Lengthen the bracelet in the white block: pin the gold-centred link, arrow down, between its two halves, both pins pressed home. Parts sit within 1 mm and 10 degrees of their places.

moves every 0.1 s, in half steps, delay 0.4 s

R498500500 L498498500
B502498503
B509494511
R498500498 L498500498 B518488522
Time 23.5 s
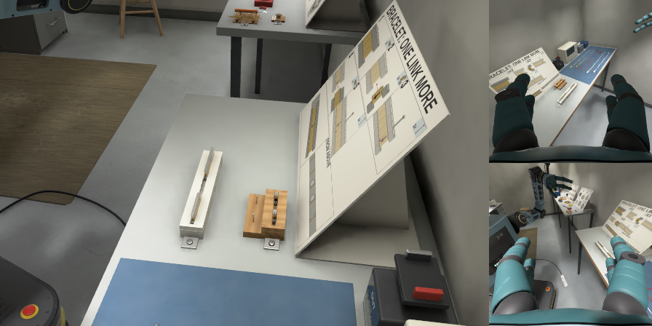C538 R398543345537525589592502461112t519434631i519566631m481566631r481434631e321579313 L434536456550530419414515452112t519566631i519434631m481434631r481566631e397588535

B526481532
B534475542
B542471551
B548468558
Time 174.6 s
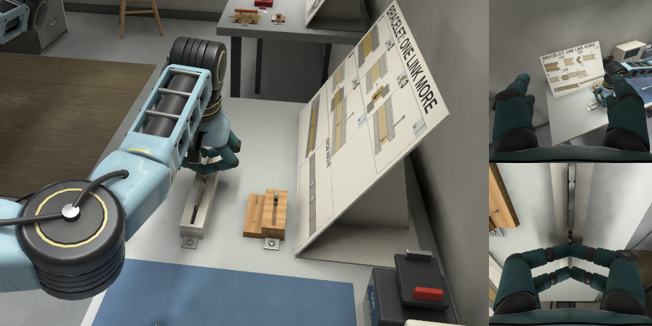C538 R487625409502598520400500509000t519495609i519505609m481506609r481494609e461586326 L458536459588530464458515410112t519566631i519434631m481434631r481566631e382588500

R497496476
R496496472504502499500
R496498472502502500500
R497500476500502500500
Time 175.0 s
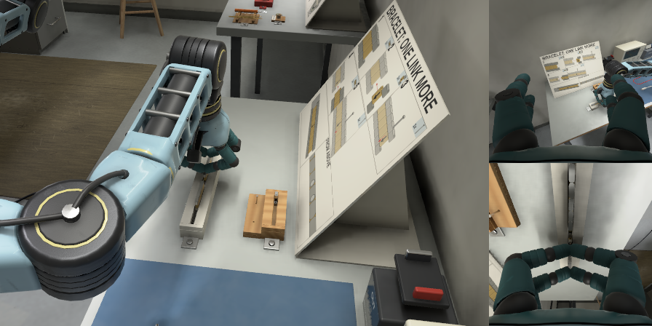C538 R487625408502598521400500509000t519494609i519505609m481506609r481494609e461585326 L458536459588530464458515410112t519566631i519434631m481434631r481566631e382588500

R496502482
R497504488496502501500
hold
R499502496498500500500
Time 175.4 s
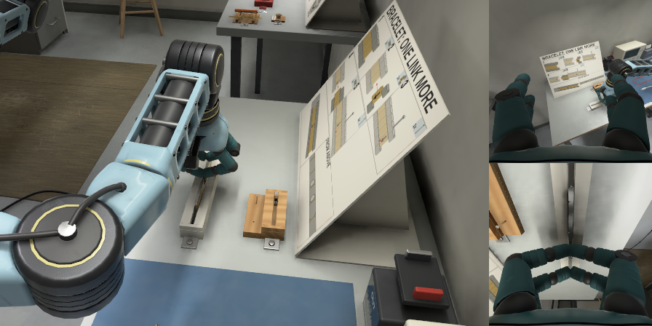C538 R487624405502598522401500510000t519494609i519505609m481506609r481494609e461586322 L458536459588530464458515410112t519566631i519434631m481434631r481566631e382588500

hold
hold
R498500498
hold
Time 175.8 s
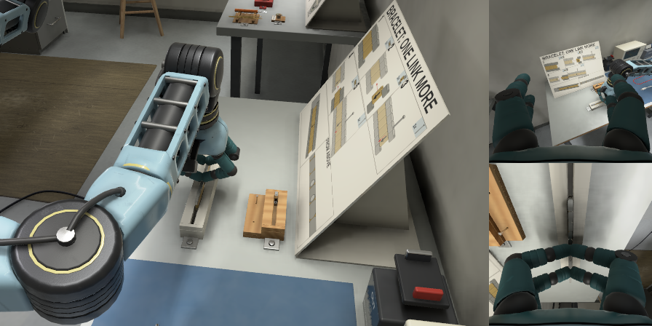C538 R486625403502598521401500511000t519494609i519505609m481506609r481494609e461586320 L458536459588530464458515410112t519566631i519434631m481434631r481566631e382588500

hold
hold
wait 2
R498500498
hold
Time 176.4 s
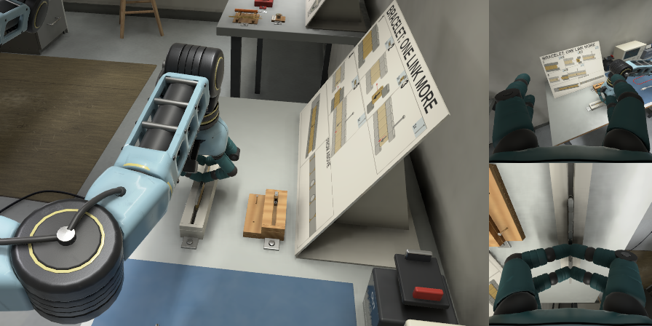C538 R486625403502598520401500511000t519494609i519505609m481506609r481494609e461586321 L458536459588530464458515410112t519566631i519434631m481434631r481566631e382588500

hold
Rt500501499i500498499m500498499r500502499
Rt500500501i500501500m500499500r500499500
Rt500498500i500502500m500502500r500498500
Rt500495500i500505500m500504500r500496500
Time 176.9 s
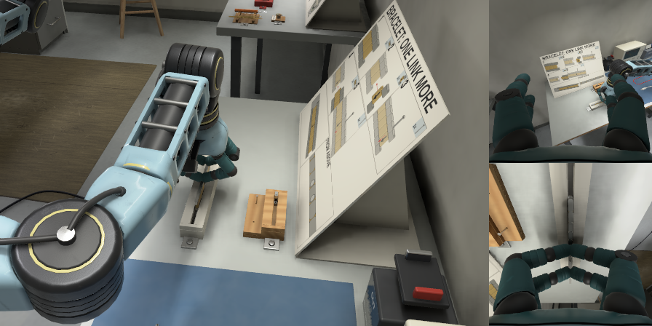C538 R486625403502598520401500511000t519494609i519505609m481506609r481494609e461586321 L458536459588530464458515410112t519566631i519434631m481434631r481566631e382588500

Rt500491500i500509500m500508499r500493499
Ri500507500r500494499
Rt500496500
hold
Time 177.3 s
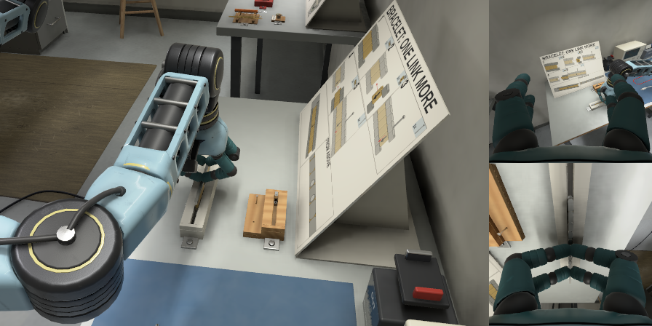C538 R486625403502598520401500511000t519494609i519506609m481506610r481492610e461586321 L458536459588530464458515410112t519566631i519434631m481434631r481566631e382588500

hold
hold
hold
hold
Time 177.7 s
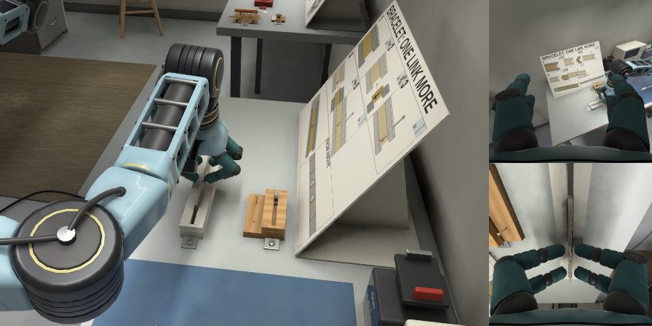C538 R486625403502598520401500511011t519486609i519513609m481513609r481486609e461586321 L458536459588530464458515410112t519566631i519434631m481434631r481566631e382588500

R497494497
R497490497
R498482498
R498476500
R498470502
R498464500
R500468500
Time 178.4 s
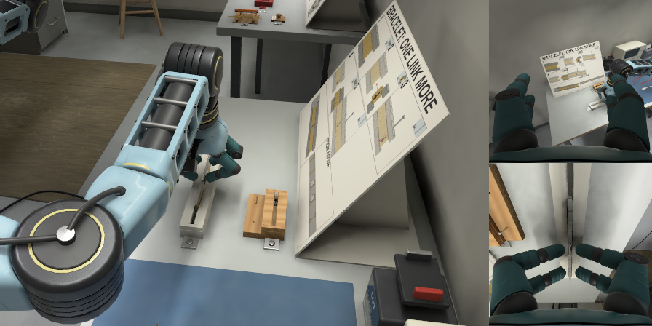C538 R486625403502598520401500511011t519486609i519514609m481514609r481486609e461586320 L458536459588530464458515410112t519566631i519434631m481434631r481566631e382588500

hold
R498488498
hold
hold
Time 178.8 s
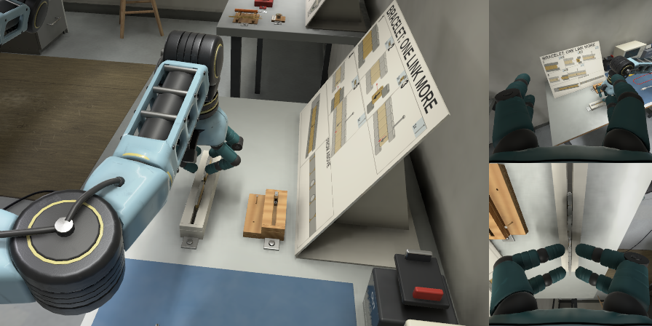C538 R486620404502598520401500511011t519486609i519514609m481514609r481486609e461584321 L458536459588530464458515410112t519566631i519434631m481434631r481566631e382588500

hold
hold
hold
hold
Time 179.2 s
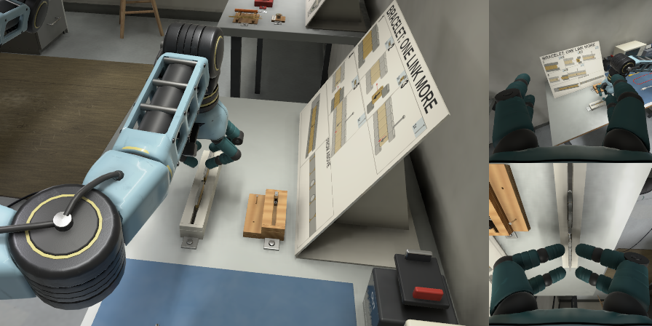C538 R486618404502598520401500511011t519486609i519514609m481514609r481486609e461583322 L458536459588530464458515410112t519566631i519434631m481434631r481566631e382588500

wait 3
Rt500499502i500502502m500501502r500499502
Rt500489512i500511512m500511512r500490512
Rt500472521i500530522m500529522r500471522
Rt500459520i500542521m500542521r500458521
Rt500460511i500539513m500538513r500461513
Ri500529502m500530502r500470502
Rt500487499m500516499r500484499
hold
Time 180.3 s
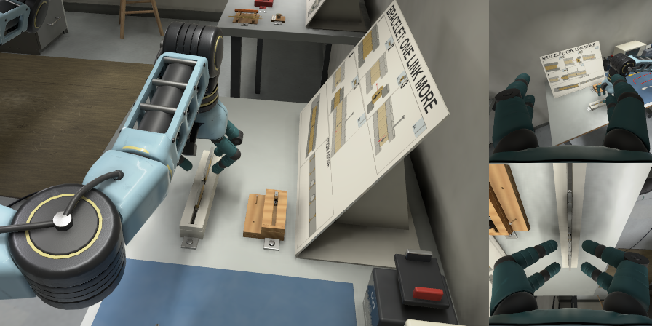C538 R486618404502598520401500511044t519469625i519529625m481529624r481471624e461583322 L458536459588530464458515410112t519566631i519434631m481434631r481566631e382588500

hold
R503494493500484500500t500510500i500489500m500489500r500511500
R504490489498468500500t500512500i500488500
R507486486496456501500i500488500r500511499
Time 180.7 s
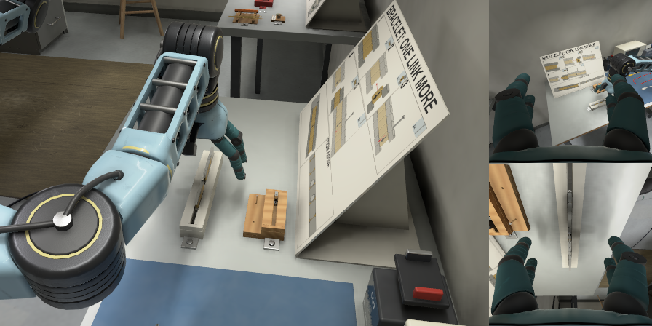C538 R486618404502598520401500511112t519435632i519564631m481564631r481436631e461583322 L458536459588530464458515410112t519566631i519434631m481434631r481566631e382588500

R507486486494450499500t500510499i500489499m500490499r500510499
R507486486494448499500t500511500i500489500m500490500r500511500
R505486487491448498500t500511500i500488500m500489500r500512500
R506486488491448498500t500512500i500488500m500489500r500512500
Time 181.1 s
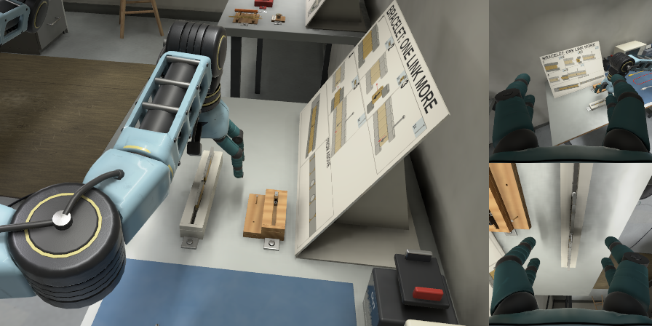C538 R487617403500598520400500502095t519444632i519556631m481557632r481443632e462583322 L458536459588530464458515410112t519566631i519434631m481434631r481566631e382588500

R506486488491448496500t500511500i500488500m500489500r500511500
R506486490490448494500t500511500i500488500m500489500r500512500
R505488493490448494500t500512500i500488500m500489500r500512500
R505488493490448492500t500512500i500488500m500488500r500512500
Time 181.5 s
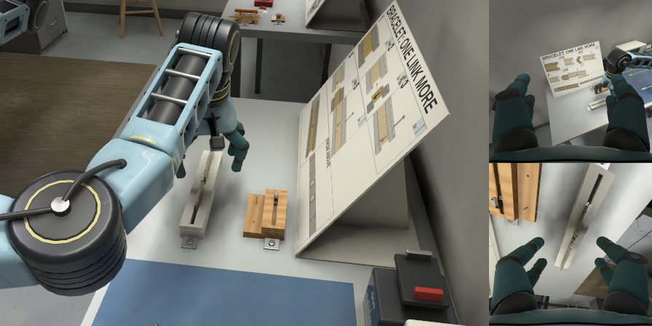C538 R488616401495599516403499475071t519456631i519543631m481546632r481455631e461580324 L458536459588530464458515410112t519566631i519434631m481434631r481566631e382588500

R503490495490448492500t500512500i500488500m500488500r500512500
R503492495490448490500t500513500i500488500m500487500r500512500
R503492497490448490500t500508500i500489500m500487500r500513500
R502494498489448488500t500506500i500495500m500492500r500506500
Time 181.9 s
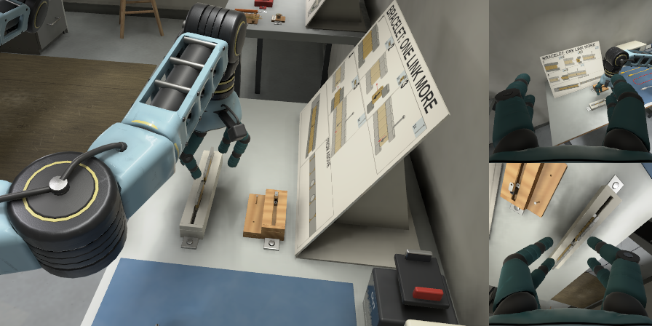C538 R489614400494599509414500449044t519470631i519530631m481534632r481468631e461577327 L458536459588530464458515410112t519566631i519434631m481434631r481566631e382588500

R500494500489450488500t500504500i500495500m500493500r500506500
R500494500491450486500t500504499i500496499m500495499r500504499
R500496502491450486500t500508497i500489496m500489496r500511496
R498496502492450483500t500501500i500499500m500498500r500501500
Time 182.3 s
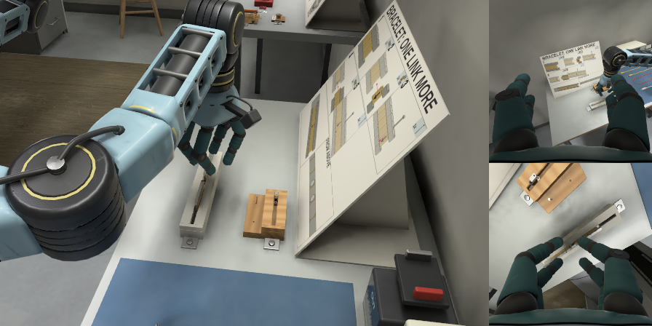C538 R490613399497600502432500427018t519483631i519517631m481520632r481482631e460575329 L458536459588530464458515410112t519566631i519434631m481434631r481566631e382588500

R498496502492450481500t500498501
R496496501493452479500
R496496501495452477500r500498501
R494496501495452477500m500501500
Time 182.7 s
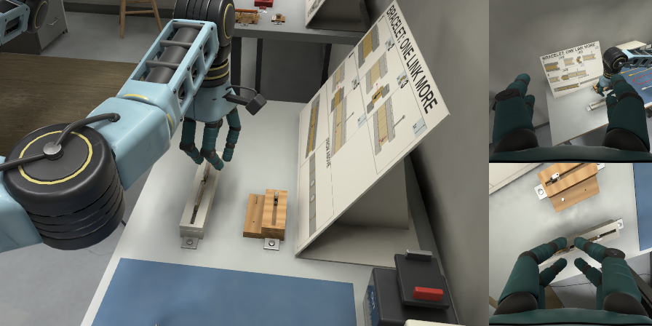C538 R490612400505600497454500411005t519489630i519511630m481512630r481489630e460573331 L458536459588530464458515410112t519566631i519434631m481434631r481566631e382588500

R494496501497454476500
R494496501499454476500
R494496501500454473500
R494496499500454473500
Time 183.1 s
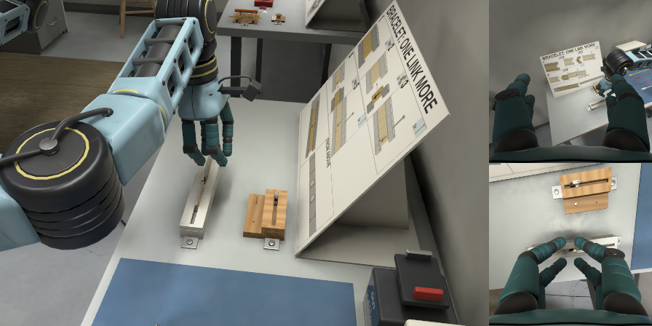C538 R491612400517598496478500402011t519486631i519513631m481513631r481486631e460571330 L458536459588530464458515410112t519566631i519434631m481434631r481566631e382588500

R492496500502454473500
R492498500504454474500
R491498498506454474500e505514452
R491498498507454476500e504518448
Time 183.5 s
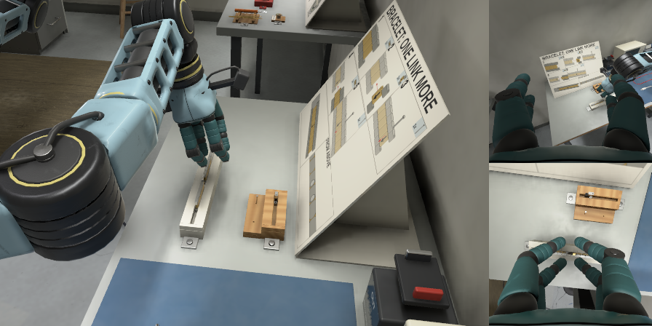C538 R490611401531595501503500400011t519486631i519513631m481514631r481486631e461570326 L458536459588530463458515410112t519566631i519434631m481434631r481566631e382588500

R491498498509454475500e503516448
R491500496511454477500
R491500496513454476500
R491500496513454476500
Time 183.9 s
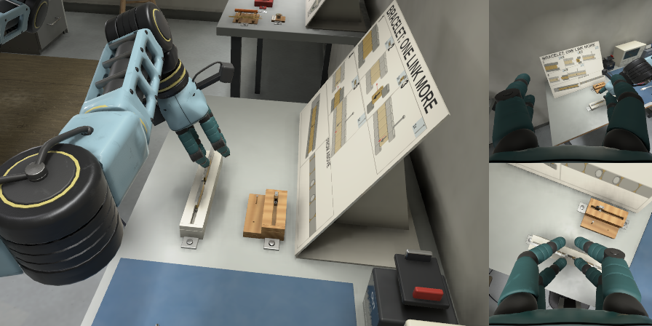C538 R490611401543590512528500404011t519486631i519513631m481514631r481486631e462570320 L458536459588530463458515410112t519566631i519434631m481434631r481566631e382588500

R493500495515454478500
R492500494517454478500
R492502494518454479500
R492502492520454481500
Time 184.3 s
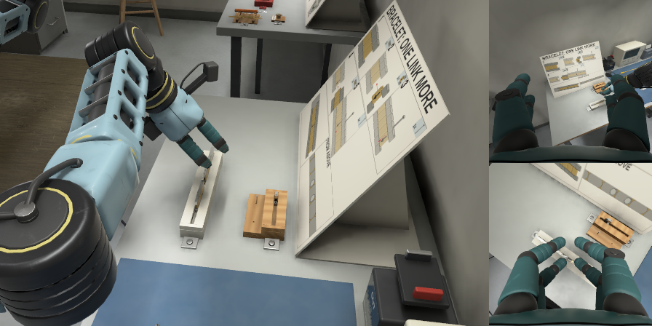C538 R489611402549583528550500414012t519486631i519514631m481514631r481486631e462573311 L458536459588530463458515410112t519566631i519434631m481434631r481566631e382588500

R492504492522454481500
R494504491525456482500
R494504491527456482500
R494506491529458483500
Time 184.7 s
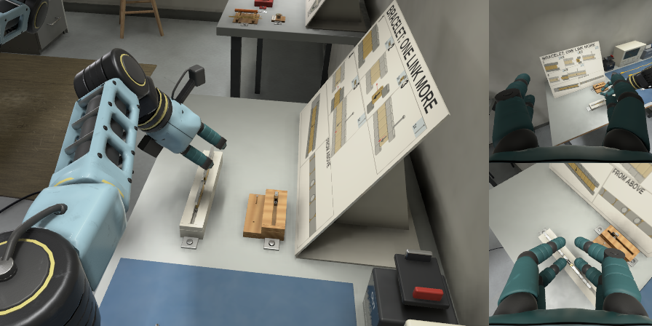C538 R488611402549574547570500428012t519486631i519514631m481514631r481486631e461576301 L458536459588530463458515410112t519566631i519434631m481434631r481566631e382588500

R496506491529458483500
R495510489531460485500
R495512489534460486500
R495516489538462487500
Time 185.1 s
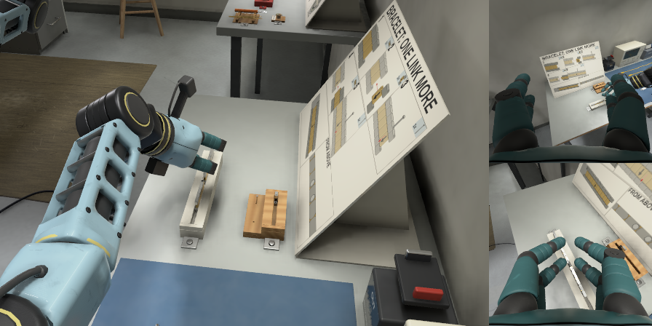C538 R487611401542562567585500447012t519486631i519514631m481514631r481486631e457581290 L458536459588530463458515410112t519566631i519434631m481434631r481566631e382588500

R498516490540464489500
R502520489539470491500
R506518490539474491500
R508514490531482493500
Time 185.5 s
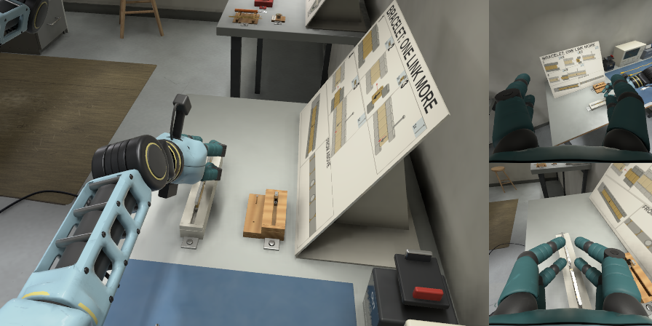C538 R486613400529547583594500467012t519486631i519514631m481514631r481486631e452586281 L458536459588530463458515410112t519566631i519434631m481434631r481566631e382588500

R504510491521488495500
hold
hold
hold
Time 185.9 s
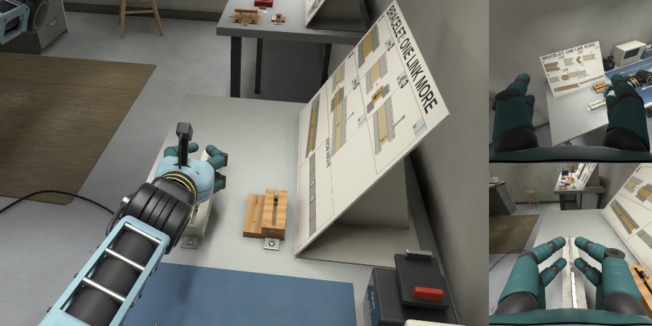C538 R486615400515528595599501484012t519486631i519514631m481514631r481486631e449590277 L458536459588530464458515410112t519566631i519434631m481434631r481566631e382588500

hold
R498498498
hold
hold
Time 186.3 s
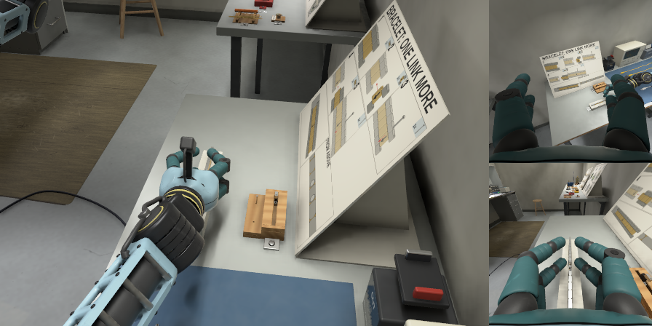C538 R486616399512521597599500487012t519486631i519514631m481514631r481486631e445601277 L458536459588530464458515410112t519566631i519434631m481434631r481566631e382588500

hold
R498496498
hold
hold
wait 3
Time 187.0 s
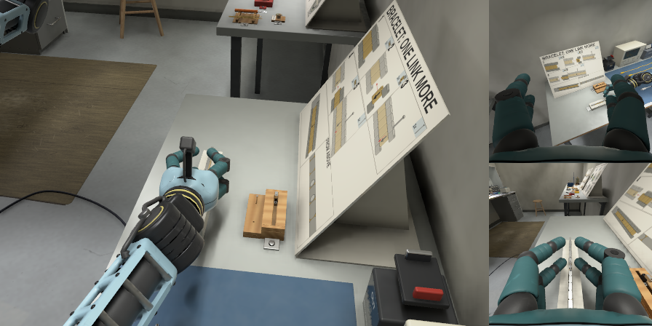C538 R486616399512521597599500488012t519486631i519514631m481514631r481486631e445602277 L458536459588530464458515410112t519566631i519434631m481434631r481566631e382588500

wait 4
R498508498
R498516498
R498518498
R498516498
hold
hold
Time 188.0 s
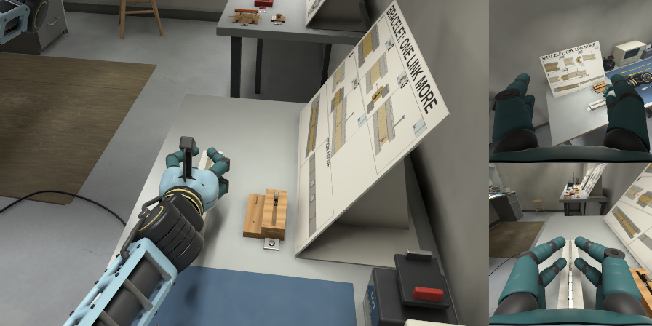C538 R486616399512521597599500488012t519486631i519514631m481514631r481486631e445601277 L458536459588530464458515410112t519566631i519434631m481434631r481566631e382588500

hold
hold
hold
hold
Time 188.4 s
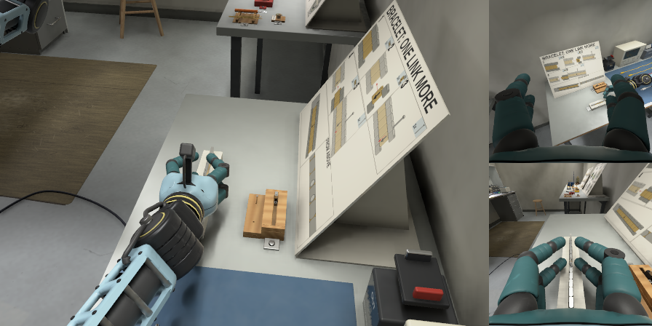C538 R486619399512521597599500488012t519486631i519514631m481514631r481486631e445603277 L458536459588530464458515410112t519566631i519434631m481434631r481566631e382588500

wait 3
Rt500506500i500495500m500495500r500505500
hold
Rt500506500i500495500m500495500r500505500
Rt500506500i500495500m500495500r500506500
Ri500495500m500495500r500505500
Rt500503499i500497499m500497499r500503499
hold
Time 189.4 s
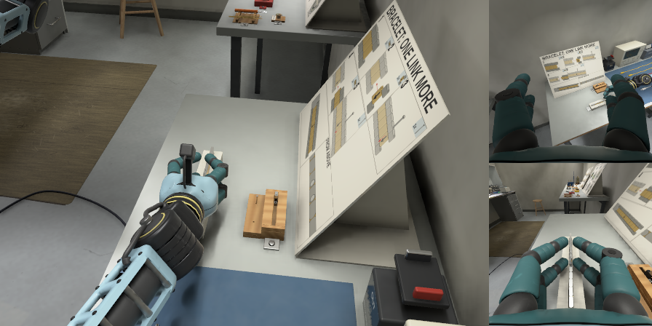C538 R486619399512521597599500488003t519490632i519510631m481510631r481490631e445604277 L458536459588530464458515410112t519566631i519434631m481434631r481566631e382588500

hold
hold
hold
R498498498
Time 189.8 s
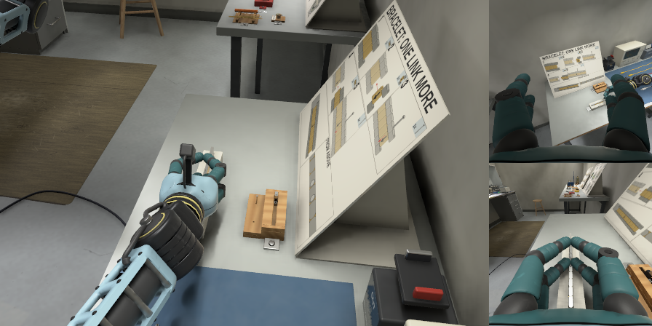C538 R486619399512521597599500488000t519494632i519507631m481508632r481492632e445603277 L458536459588530464458515410112t519566631i519434631m481434631r481566631e382588500

R498494498
R498490498
R498486500498498500500
R499480504486494501500
R500476508472490502500
